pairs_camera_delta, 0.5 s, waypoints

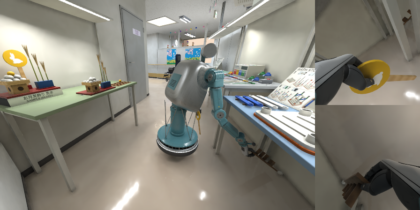R 852 427 1010, 94 27 19, -31 93 21, 7, tips 15 37 124, 20 59 125, 5 60 124. L 544 132 1530, 6 94 33, -100 9 -5, 3, tips 16 -37 124, 21 -55 125, 4 -55 125. Base. Camera 1036, -1 -93 -37

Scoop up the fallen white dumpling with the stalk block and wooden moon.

R: position x=-5 y=-6 z=+16 rotation rx=+2.5 ry=+4.7 rz=+0.7 grip=-7 thumb thumb_x=+1 thumb_y=+30 thumb_z=-15 index index_x=+0 index_y=-13 index_z=-5 middle middle_x=-1 middle_y=-12 middle_z=-5 | L: position x=+0 y=+0 z=+0 grip=-3 thumb thumb_x=+3 thumb_y=-23 thumb_z=-9 index index_x=-1 index_y=+16 index_z=-6 middle middle_x=+1 middle_y=+7 middle_z=-3 | base forward=+0 left=+0 turn_left=+0.0
